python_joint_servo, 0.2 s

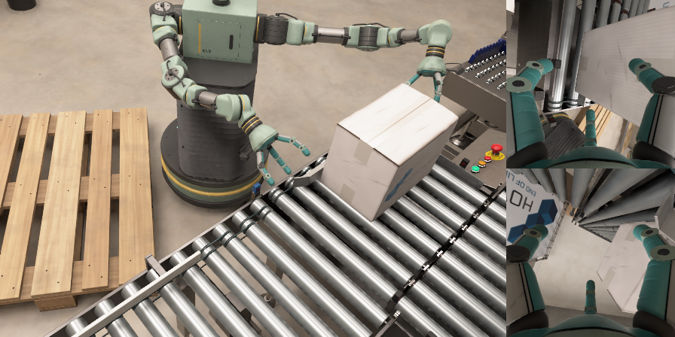R joints 82 -14 -62 47 -137 44 89, 711 272 855, 60 70 -38, -75 66 4, 134, tips 0 -75 146, 65 37 146, -65 37 146. L joints 116 96 -76 60 -117 110 -63, 357 750 888, 69 -9 -72, 72 14 68, 121, tips 0 69 147, 59 -34 147, -59 -34 147. Torso joints 96. Camera 1605 126 1788, -69 3 -73, -5 99 9
right.servo_j([1.429, -0.242, -1.074, 0.816, -2.394, 0.772, 1.558])
right.gripper.move(0.134)
right.move_thumb(0.000, -0.075, 0.146)
right.move_index(0.065, 0.037, 0.146)
right.move_middle(-0.065, 0.037, 0.146)
left.servo_j([2.027, 1.667, -1.332, 1.045, -2.049, 1.914, -1.105])
left.gripper.move(0.121)
left.move_thumb(0.000, 0.069, 0.147)
left.move_index(0.059, -0.034, 0.147)
left.move_middle(-0.059, -0.034, 0.147)
torso.move(0.096)

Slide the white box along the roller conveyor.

right.servo_j([1.443, -0.328, -1.025, 0.632, -2.269, 0.665, 1.398])
right.gripper.move(0.133)
right.move_index(0.064, 0.038, 0.146)
right.move_middle(-0.064, 0.038, 0.146)
left.servo_j([2.007, 1.678, -1.405, 1.062, -1.939, 1.791, -1.049])
left.move_thumb(0.000, 0.069, 0.146)
left.move_middle(-0.059, -0.034, 0.146)
